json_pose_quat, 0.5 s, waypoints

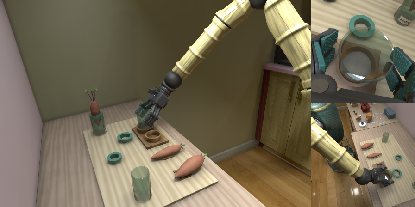R 784 -380 89, 60 44 -67, 59 -80 0, 89. Camera 536 457 532, 20 -90 -39, -98 -18 -7
{"arm": {"position": [0.784, -0.380, 0.089], "rotation": [0.125, -0.868, -0.287, -0.385], "gripper": 0.089}}

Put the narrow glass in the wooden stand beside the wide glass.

{"arm": {"position": [0.762, -0.388, 0.140], "rotation": [0.130, -0.865, -0.297, -0.384]}}
